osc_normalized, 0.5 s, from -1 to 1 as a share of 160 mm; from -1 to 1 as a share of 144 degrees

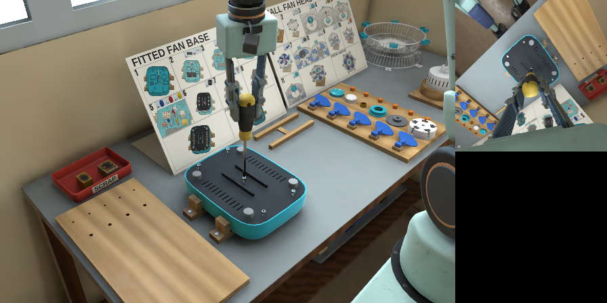R 479 -90 1027, 0 0 -100, 45 89 0, 31. Base. Camera -25 461 1469, 57 -57 -59, -71 -70 -1

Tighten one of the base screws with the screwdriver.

[0.000, -0.001, -0.027, -0.002, -0.002, 0.010, 0.68, 0.000, 0.000, 0.000]
